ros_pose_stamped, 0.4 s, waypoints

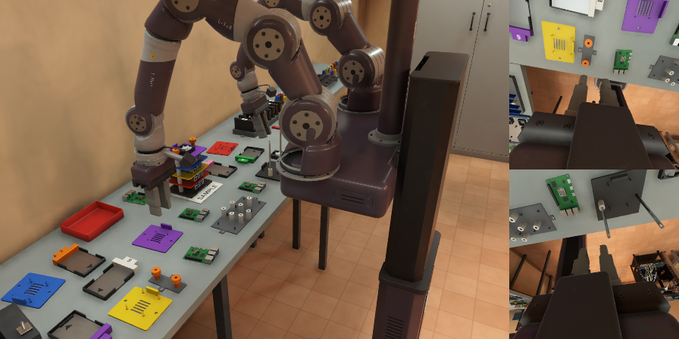R 390 -257 1038, -33 0 -94, 0 -100 0, 20. L 387 288 1067, 0 0 -100, 0 -100 0, 24. Base. Camera -220 915 1604, 43 -77 -47, -88 -47 -4
right_pose: {position: {x: 0.3903, y: -0.2566, z: 1.0378}, orientation: {x: -0.986, y: 0.002, z: 0.168, w: 0.001}}
right_gripper: {position: 0.0204}
left_pose: {position: {x: 0.3867, y: 0.2882, z: 1.0666}, orientation: {x: -1.000, y: 0.000, z: 0.002, w: 0.001}}
left_gripper: {position: 0.0240}
base: {forward: 0.0000, left: 0.0000, turn_left: 0.000}

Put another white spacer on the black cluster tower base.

right_pose: {position: {x: 0.3768, y: -0.1161, z: 0.9553}, orientation: {x: -0.985, y: -0.015, z: 0.172, w: 0.000}}
left_pose: {position: {x: 0.3872, y: 0.2891, z: 1.0662}, orientation: {x: -1.000, y: 0.000, z: 0.002, w: 0.000}}
base: {forward: 0.0001, left: -0.0001, turn_left: 0.000}
